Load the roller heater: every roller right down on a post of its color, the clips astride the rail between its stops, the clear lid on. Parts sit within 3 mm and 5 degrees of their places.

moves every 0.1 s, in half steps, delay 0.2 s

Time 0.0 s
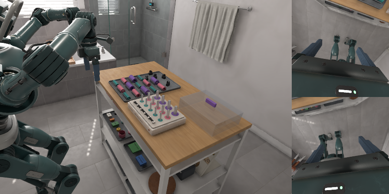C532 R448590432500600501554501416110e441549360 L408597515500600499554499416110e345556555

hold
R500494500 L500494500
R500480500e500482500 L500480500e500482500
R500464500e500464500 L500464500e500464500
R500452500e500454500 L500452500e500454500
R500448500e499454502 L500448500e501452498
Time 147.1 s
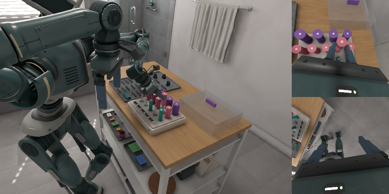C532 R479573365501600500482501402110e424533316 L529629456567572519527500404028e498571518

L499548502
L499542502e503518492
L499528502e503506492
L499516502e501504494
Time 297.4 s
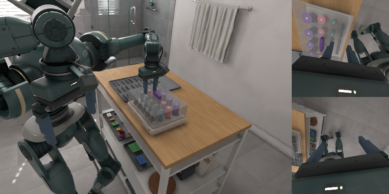C532 R463573332501600500454500411110e396533301 L511616445500600500413500451040e507570520

hold
hold
hold
hold
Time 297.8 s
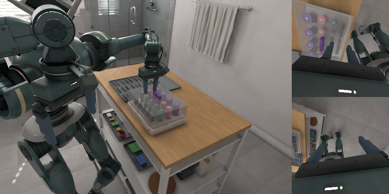C532 R463573332501600500454501411110e396533301 L511616445500600500413500451040e507570520

hold
hold
hold
hold
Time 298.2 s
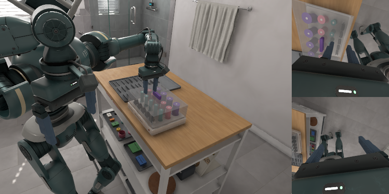C532 R463573332501600500454501411110e396533301 L511616445500600500413500451040e507570520

done
